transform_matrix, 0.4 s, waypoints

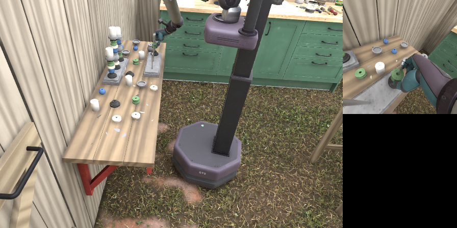R 505 -174 911, 30 28 -91, 68 -73 0, 21, tips 15 21 124, 15 70 125, 6 45 63, -10 42 56, -22 42 51. Base. Camera 32 1362 1625, 16 -75 -64, -97 -25 6
matrix: 0.666 0.685 0.296 0.505 0.625 -0.729 0.279 -0.174 0.407 -0.001 -0.913 0.911; gripper: 0.021; thumb: 0.015 0.021 0.124; index: 0.015 0.070 0.125; middle: 0.006 0.045 0.063; ring: -0.010 0.042 0.056; little: -0.022 0.042 0.051
base: 0.000 0.000 0.000

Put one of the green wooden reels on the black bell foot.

matrix: 0.667 0.683 0.297 0.505 0.624 -0.730 0.278 -0.174 0.407 0.000 -0.914 0.883; gripper: 0.020; thumb: 0.015 0.020 0.124; index: 0.015 0.071 0.125; ring: -0.010 0.042 0.057; little: -0.021 0.041 0.052
